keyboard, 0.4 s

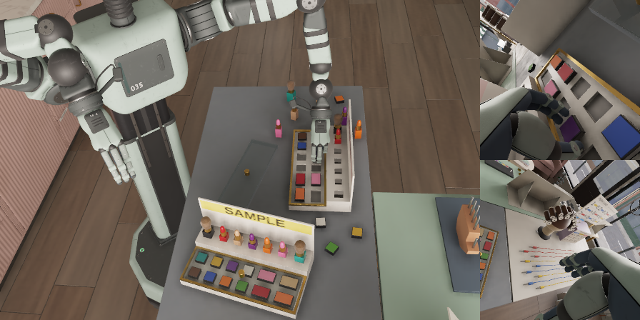R -310 670 658, 0 100 0, 53 0 -85, 81, tips 13 -10 103, 18 89 104, 3 90 105, -11 90 102. L 125 1085 1029, -1 100 -2, 8 2 100, 34, tips 13 -16 105, 21 -63 106, 6 -62 105, -9 -35 49. Base. Camera 1120, -8 72 69, 99 10 0

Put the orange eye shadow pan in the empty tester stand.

L> r24 w2 x1 index -1 2 0 ring -1 0 2
